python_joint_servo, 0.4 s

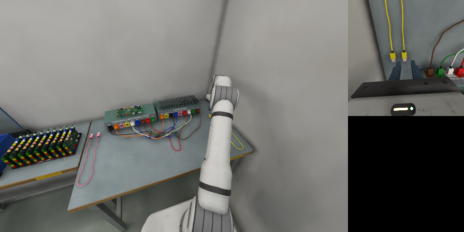R joints 32 53 55 0 73 -35, 654 -375 83, -1 1 -100, -5 100 1, 27. Torso joints 402. Base. Camera 5 124 644, 74 -23 -64, -30 -96 0
arm.servo_j([0.563, 0.921, 0.961, 0.003, 1.272, -0.615])
arm.gripper.move(0.027)
torso.move(0.402)
base.move(0.000, 0.000, 0.000)

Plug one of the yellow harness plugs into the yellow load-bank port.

arm.servo_j([0.571, 0.927, 0.950, -0.004, 1.274, -0.626])
